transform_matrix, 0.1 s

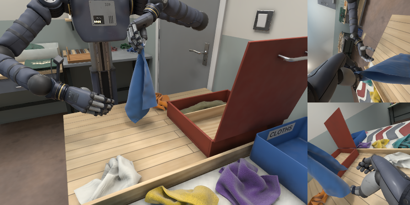R 511 -96 984, -28 84 -46, 95 32 0, 51, tips 15 14 124, 21 79 125, 4 80 126, -12 80 122, -28 82 109. L 472 59 1149, 57 -8 -82, 13 99 0, 0, tips 13 -43 123, 22 -48 125, 5 -51 127, -12 -47 122, -28 -49 109. Base. Camera 1165 -195 1304, -81 37 -46, 41 91 1
right matrix: -0.141 0.949 -0.284 0.511 0.434 0.317 0.843 -0.096 0.890 -0.004 -0.456 0.984; gripper: 0.051; thumb: 0.015 0.014 0.124; index: 0.021 0.079 0.125; middle: 0.004 0.080 0.126; ring: -0.012 0.080 0.122; little: -0.028 0.082 0.109
left matrix: -0.811 0.134 0.569 0.472 0.111 0.991 -0.076 0.059 -0.574 0.002 -0.819 1.149; gripper: 0.000; thumb: 0.013 -0.043 0.123; index: 0.022 -0.048 0.125; middle: 0.005 -0.051 0.127; ring: -0.012 -0.047 0.122; little: -0.028 -0.049 0.109
base: 0.000 0.000 0.000

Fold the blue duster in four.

right matrix: -0.141 0.949 -0.284 0.511 0.434 0.317 0.844 -0.096 0.890 -0.004 -0.456 0.984
left matrix: -0.811 0.135 0.569 0.472 0.111 0.991 -0.076 0.059 -0.574 0.002 -0.819 1.150; thumb: 0.020 -0.076 0.105; index: 0.018 -0.029 0.115; middle: 0.005 -0.036 0.119; little: -0.028 -0.050 0.109
